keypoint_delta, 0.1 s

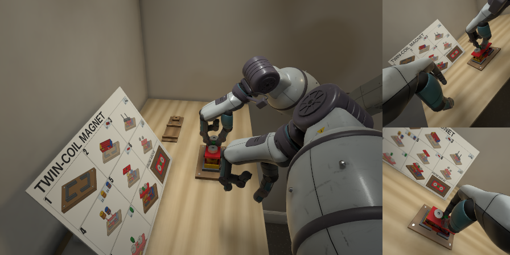R 75 479 672, -1 100 0, -99 -1 11, 0, tips 21 44 153, 24 72 155, 9 56 79. L 116 416 402, -1 100 0, 90 1 -43, 29, tips 22 -24 154, 22 -92 155, 9 -54 92. Base. Camera 570, 0 54 84, 100 0 0

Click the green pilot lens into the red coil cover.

R500506500500500500500500500t503521493i504478491m500500500 L500500500503500498495500502t500500500i500500500m500499500 B500500500
